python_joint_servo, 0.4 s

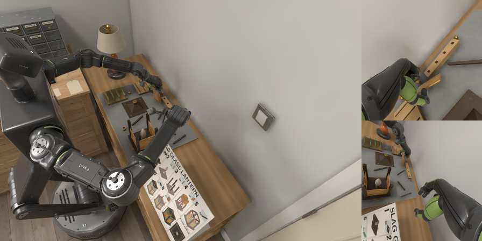R joints 113 59 -103 91 -65 62 159, 523 -261 343, 0 1 -100, 65 76 1, 41, tips 15 19 124, 24 75 126, 6 75 125, -10 41 66, -22 39 59. L joints 68 35 -81 69 60 -42 22, 648 194 85, 5 0 -100, -94 32 -5, 12, tips 16 -16 107, 21 -42 64, 6 -44 74, -10 -40 67, -21 -39 60. Torso joints 431. Base. Camera 192 -756 1130, 36 51 -78, 86 -50 8
right.servo_j([1.980, 1.036, -1.793, 1.581, -1.133, 1.088, 2.770])
right.gripper.move(0.041)
right.move_thumb(0.015, 0.019, 0.124)
right.move_index(0.024, 0.075, 0.126)
right.move_middle(0.006, 0.075, 0.125)
right.move_ring(-0.010, 0.041, 0.066)
right.move_little(-0.022, 0.039, 0.059)
left.servo_j([1.189, 0.612, -1.410, 1.197, 1.048, -0.741, 0.377])
left.gripper.move(0.012)
left.move_thumb(0.016, -0.016, 0.107)
left.move_index(0.021, -0.042, 0.064)
left.move_middle(0.006, -0.044, 0.074)
left.move_ring(-0.010, -0.040, 0.067)
left.move_little(-0.021, -0.039, 0.060)
torso.move(0.431)
base.move(0.000, 0.000, 0.000)

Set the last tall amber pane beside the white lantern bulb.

right.servo_j([1.980, 1.036, -1.793, 1.580, -1.133, 1.089, 2.769])
right.move_thumb(0.014, 0.019, 0.124)
right.move_little(-0.021, 0.039, 0.058)
left.servo_j([1.195, 0.594, -1.407, 1.169, 1.059, -0.741, 0.361])
left.gripper.move(0.011)
left.move_thumb(0.016, -0.016, 0.106)
left.move_ring(-0.010, -0.040, 0.066)
